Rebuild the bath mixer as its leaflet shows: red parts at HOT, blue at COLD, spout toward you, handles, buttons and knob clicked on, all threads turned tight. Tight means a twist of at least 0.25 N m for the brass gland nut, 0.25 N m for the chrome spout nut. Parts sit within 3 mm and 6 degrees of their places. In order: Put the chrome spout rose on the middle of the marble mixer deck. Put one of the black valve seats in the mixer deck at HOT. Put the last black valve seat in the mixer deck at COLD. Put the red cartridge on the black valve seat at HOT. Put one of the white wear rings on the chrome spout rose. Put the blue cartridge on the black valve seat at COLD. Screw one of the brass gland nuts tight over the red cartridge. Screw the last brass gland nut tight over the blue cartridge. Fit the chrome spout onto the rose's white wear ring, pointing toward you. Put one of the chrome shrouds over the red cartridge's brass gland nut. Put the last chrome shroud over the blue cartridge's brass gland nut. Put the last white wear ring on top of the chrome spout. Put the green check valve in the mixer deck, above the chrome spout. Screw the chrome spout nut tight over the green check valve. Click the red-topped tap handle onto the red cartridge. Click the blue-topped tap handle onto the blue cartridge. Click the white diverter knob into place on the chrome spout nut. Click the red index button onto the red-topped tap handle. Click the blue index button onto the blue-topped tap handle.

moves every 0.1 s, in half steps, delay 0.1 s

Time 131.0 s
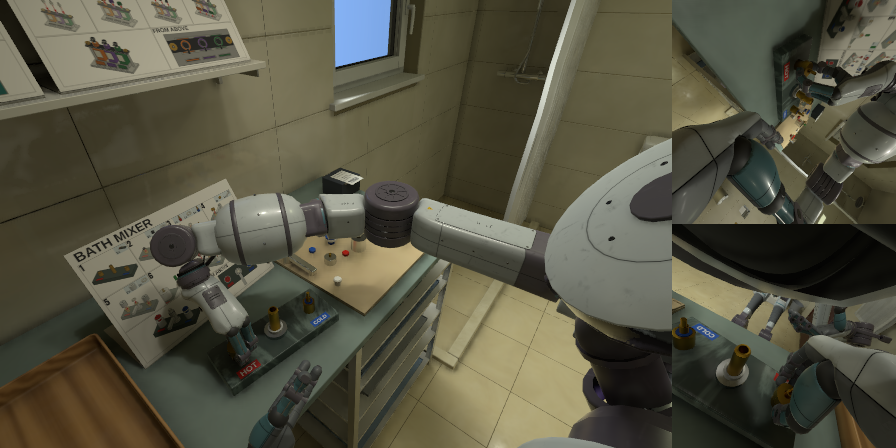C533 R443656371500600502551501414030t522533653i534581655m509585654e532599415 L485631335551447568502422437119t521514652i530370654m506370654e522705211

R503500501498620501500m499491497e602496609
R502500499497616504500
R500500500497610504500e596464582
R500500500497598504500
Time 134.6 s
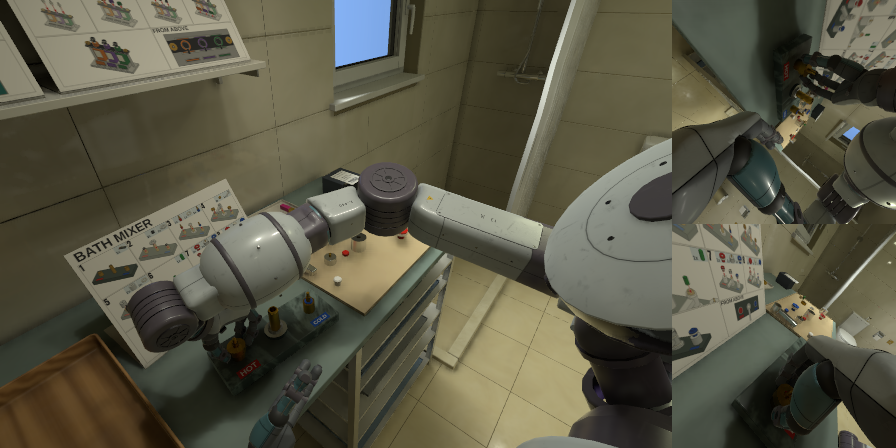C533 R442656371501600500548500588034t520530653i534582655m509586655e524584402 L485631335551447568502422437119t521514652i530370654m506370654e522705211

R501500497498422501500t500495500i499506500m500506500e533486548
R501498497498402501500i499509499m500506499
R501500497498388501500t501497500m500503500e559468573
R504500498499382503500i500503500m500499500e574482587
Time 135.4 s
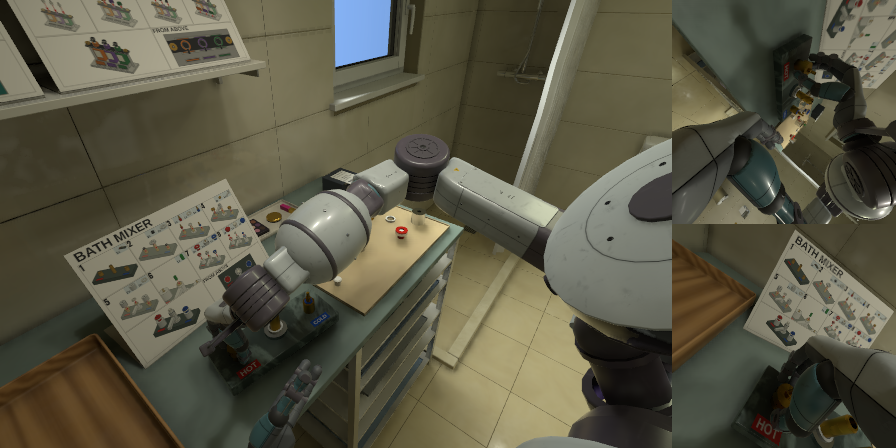C533 R442656370501600502417500556044t521526653i533590655m509590655e549579430 L485631335551447568503422437119t521514652i530370654m506370654e522705211

R504502500496400500500
R501498502494412501500e560518548
R500498504494422501500
R500498504496426502500
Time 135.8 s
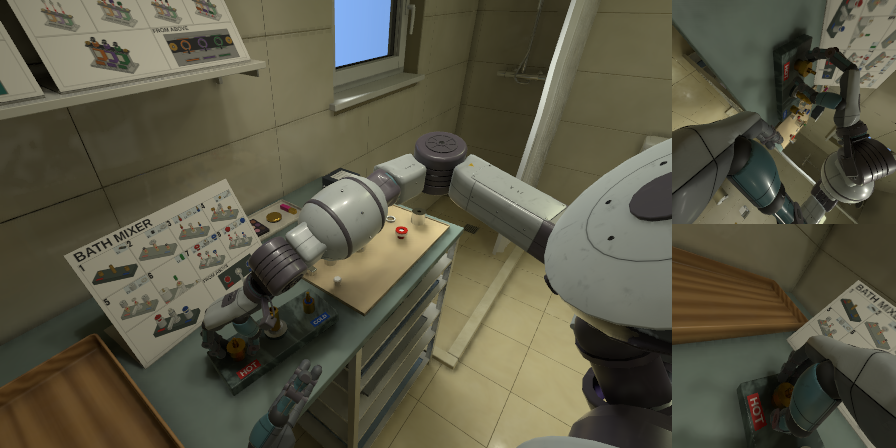C533 R443656370501600502400501495044t521526653i533590655m509590655e560582439 L485631335551447568503422437119t521514652i530370654m506370654e522705211

R501500502496430500500
R500500504496434500500
R499500503496436500500e501542506
R501502502497434499500e493540499
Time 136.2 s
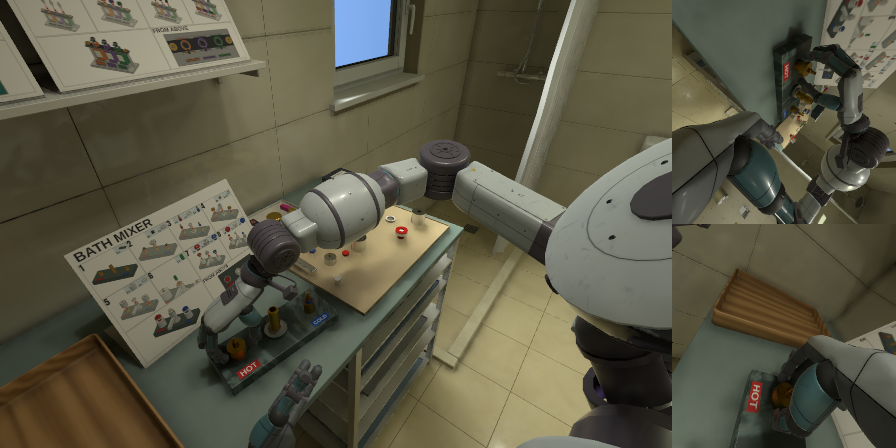C533 R444656370500600501414500449044t521526653i533590655m509590655e563590441 L485631335551447568502422437119t521514652i530370654m506370654e522705211

R499500503497430499500
R499498503497428499500e467556481
R499502503496426497500
R498498501498418496500
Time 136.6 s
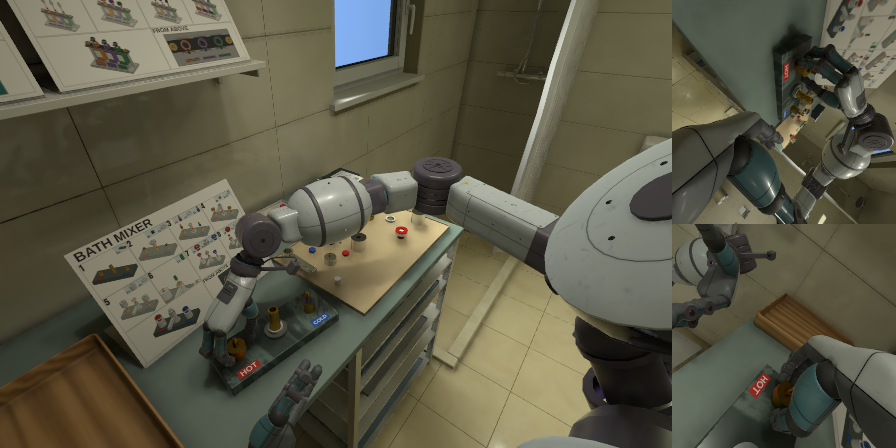C533 R444656371499600501449500414044t521526653i533590655m509590655e557600438 L485631335551447568502422437119t521514652i530370654m506370654e522705211

R498500501498408496500e426536442
R498500501499396498500
R496500502501388497500e402504407
R497500499501382497500
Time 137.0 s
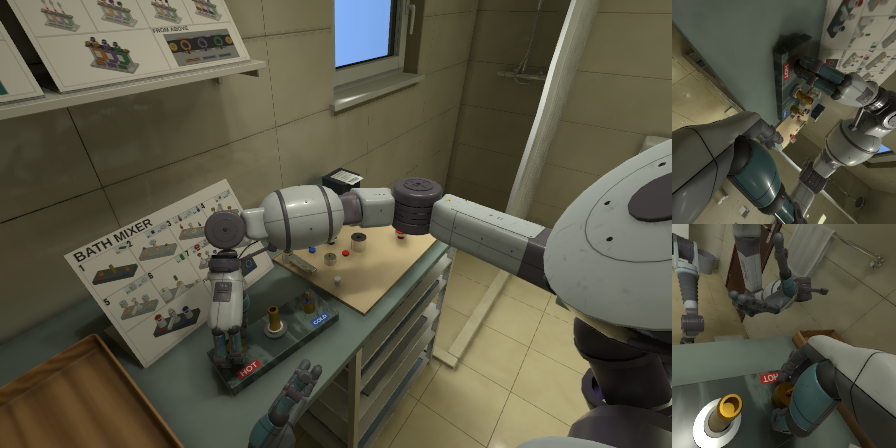C533 R444657372498600500518500402044t521526653i533590655m509590655e542606425 L485631335551447568502422437119t521514652i530370654m506370654e522705212

R495498498503382496500e402478385
R496500497503388496500
R496496497504398498500e435464408
R499500498504418498500e457448432
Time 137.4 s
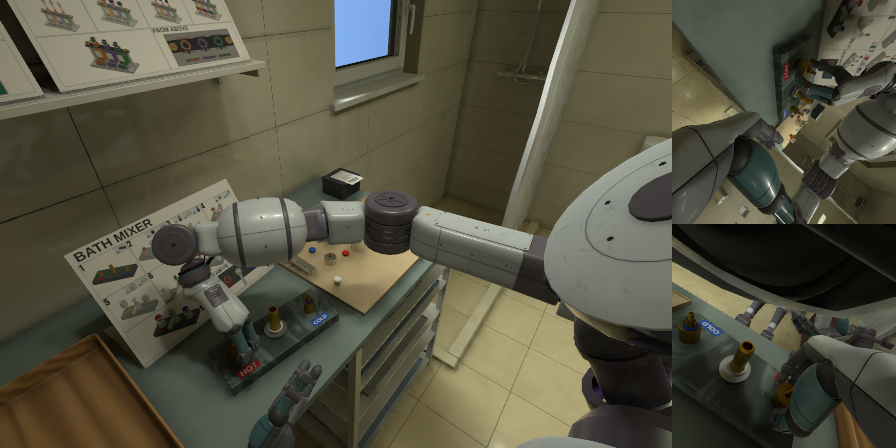C533 R443657371499600498582500443044t521526653i533590655m509590655e525603406 L485631335551447567502422437119t521514652i530370654m506370654e522705212

R499498498505454497500
R500498500
R499500503502498499500
R499500503
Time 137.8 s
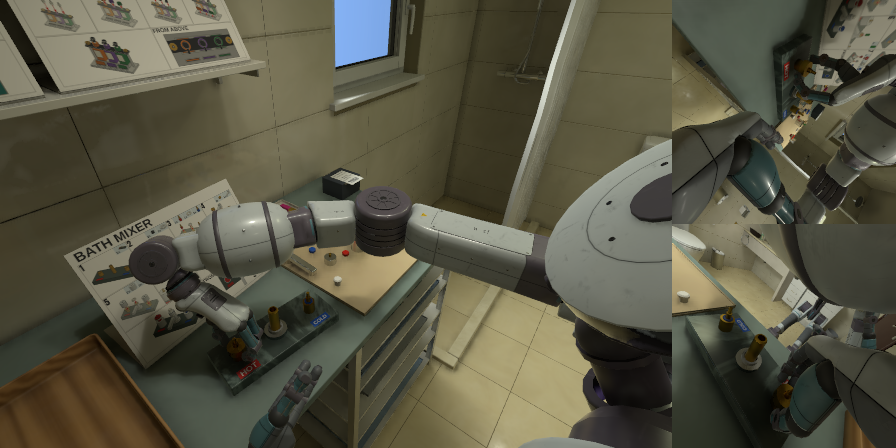C533 R443656372500600500592500461044t521526653i533590655m509590655e522597401 L485631335551447568502422437119t521514652i530370654m506370654e522705211

hold
Rt500503500i500497500m500497500
R499500498500504500500t500505500i500495500m500495500
R500500500500506500500t500505500m500495500
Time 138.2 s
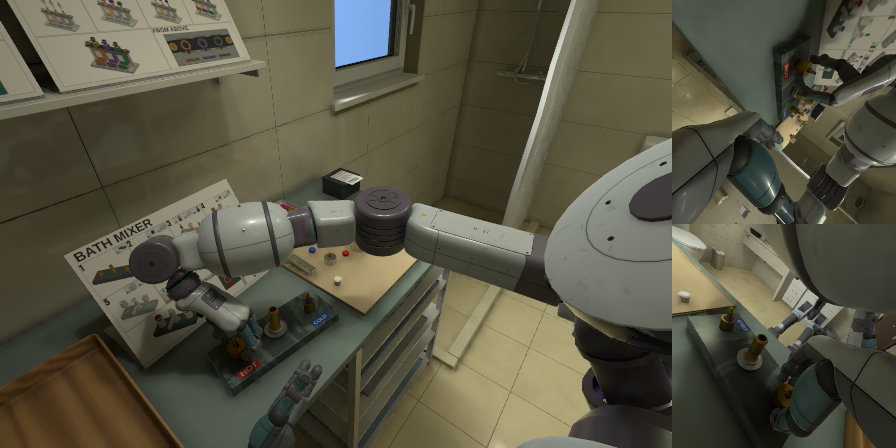C533 R443656371500600500592500460039t521528653i533588655m509588655e522597401 L485631335551447568502422437119t521514652i530370654m506370654e522705211

R501502502500506500500t500505500i500495500m500495500
R501500502500506500500t500504500i500495500m500500499
R500500500500506500500t500504500i500495500
R498500501500506500500t500499500i500495500
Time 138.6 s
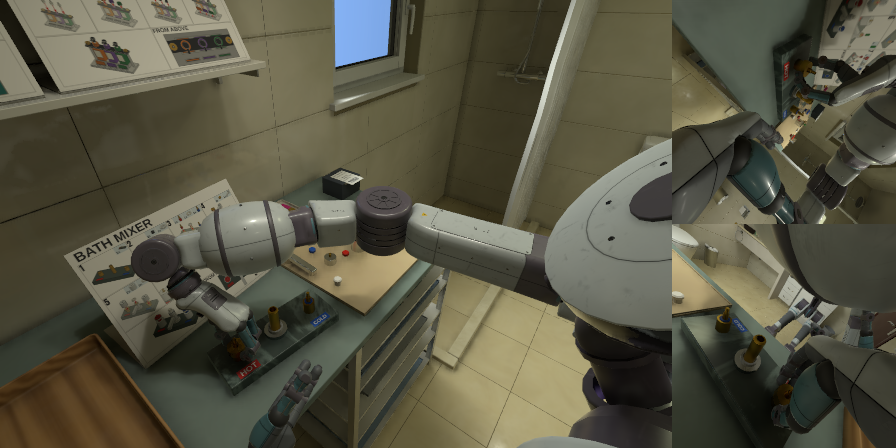C533 R443656371500600500590500456033t521532653i533582655m509587655e523598402 L485631335551447568502422437119t521514652i530370654m506370654e522705211

R500500500500506500500t501507498i500496499m500494499
R500500500500512500500t502517496i499492498m500490498e504496507
R501502502500526500500t503524493i498489496m500487496
R501500502500548500500t502520495i499491497m500490497
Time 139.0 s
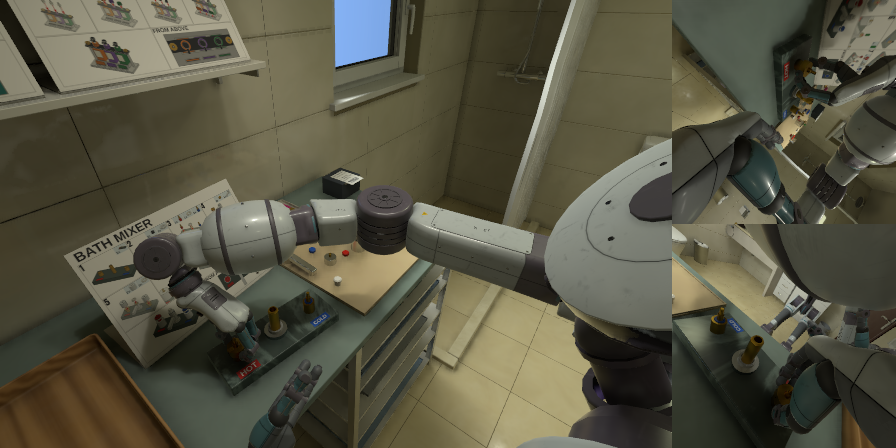C533 R443656371500600500585500447030t521533653i534581655m509586654e524598404 L485631335551447568502422437119t521514652i530370654m506370654e522705211

R503500501500580500500t503522494i499490497m499488496e545510567
R503500501500604500500t503525493i498489497m499487496
R503500501498616501500t503528491i498487496m499486495e587504608
R503500501496616502500
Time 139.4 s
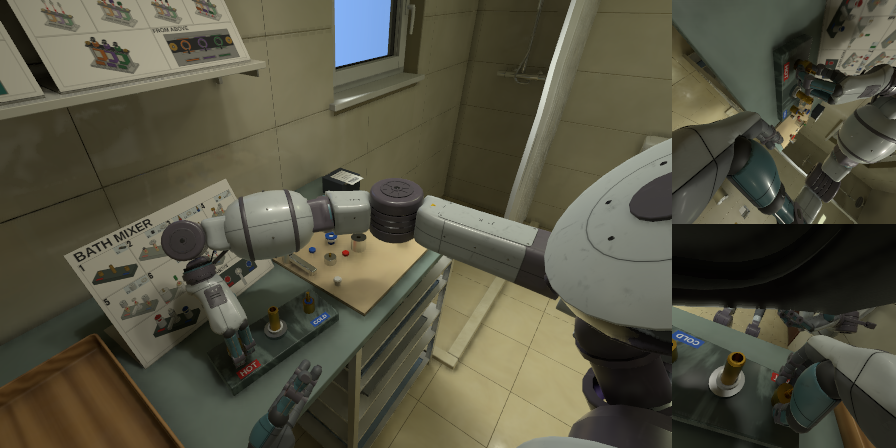C533 R444656371501600502536501407029t521534653i534581654m508586654e536599419 L485631335551447568502422437119t521514652i530370654m506370654e522705211

R502500499496616502500t503527491e601484600
R500500500497610504500
R500500500499600503500e585452566
R500500500497592504500
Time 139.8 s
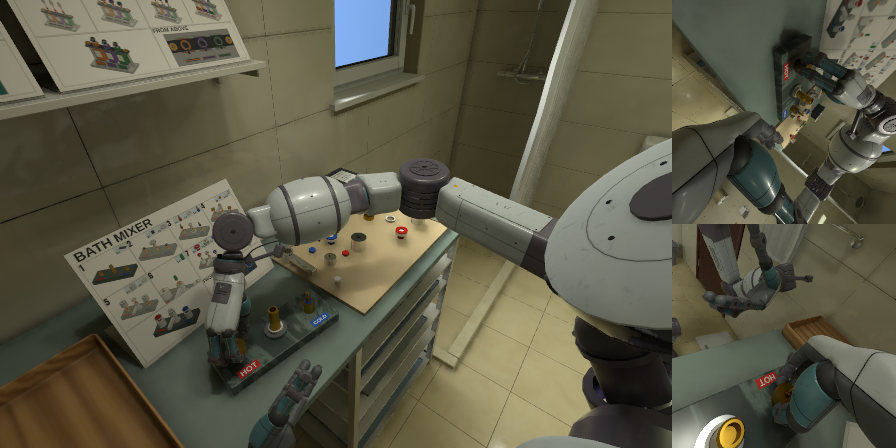C533 R444656371501600501461502408029t522535653i535581654m508586654e553593435 L485631335551447568503422437119t521514652i530370654m506370654e522705211

R499500498497582504500e551422527
R500500500499572503500
R498500501499564503500
R498502501501560502500e508396477
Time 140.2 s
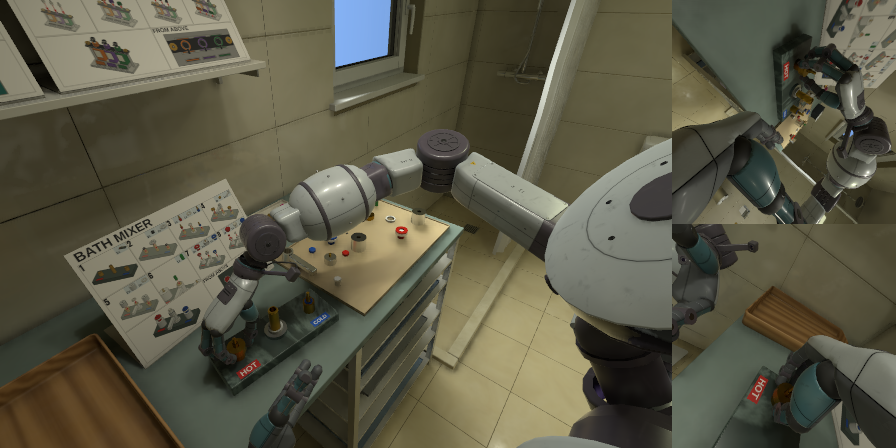C533 R444656370501600500420500440029t522534653i535581654m508586654e561577438 L485631335551447568502422437119t521514652i530370654m506370654e522705211

R498502501501558502500
R498502501501556502500
R496502502501554502500e492438468
R498502501502552499500e490484485
